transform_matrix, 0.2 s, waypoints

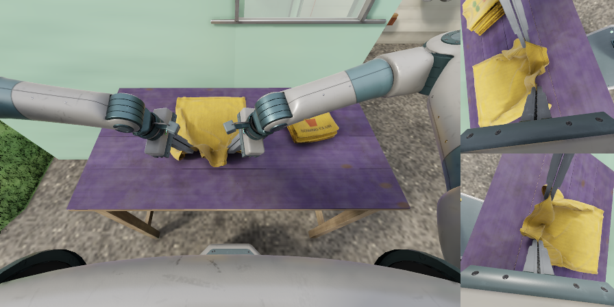R 489 -5 94, 22 35 -91, 96 10 27, 2. L 490 140 94, 23 -36 -91, -95 10 -28, 3. Base. Head 0 58. Camera 125 1 651, 53 0 -85, 0 -100 0
right matrix: -0.189 0.957 0.219 0.489 0.931 0.103 0.351 -0.005 0.314 0.270 -0.910 0.094; gripper: 0.002
left matrix: -0.193 -0.954 0.229 0.490 -0.928 0.102 -0.358 0.140 0.318 -0.281 -0.905 0.094; gripper: 0.003
base: 0.000 0.000 0.000
head: 0.000 1.011

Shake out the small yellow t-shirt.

right matrix: -0.183 0.956 0.229 0.477 0.927 0.090 0.365 -0.005 0.328 0.279 -0.903 0.081; gripper: 0.000
left matrix: -0.187 -0.953 0.239 0.478 -0.924 0.088 -0.372 0.139 0.333 -0.291 -0.897 0.081; gripper: 0.000
